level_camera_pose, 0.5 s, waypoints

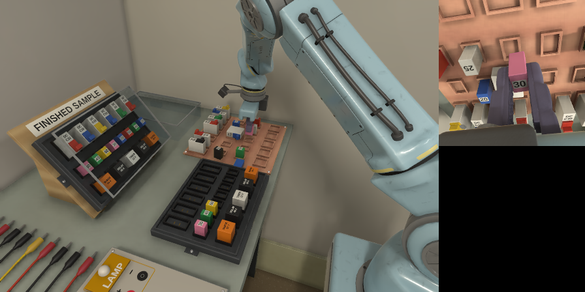R 97 436 743, 0 100 0, -28 0 -96, 14. Base. Camera 1351, 1 57 82, 100 -1 0
R524609436500600500472500404014 B500500500

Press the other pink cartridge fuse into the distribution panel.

R519605420499600500537500407008
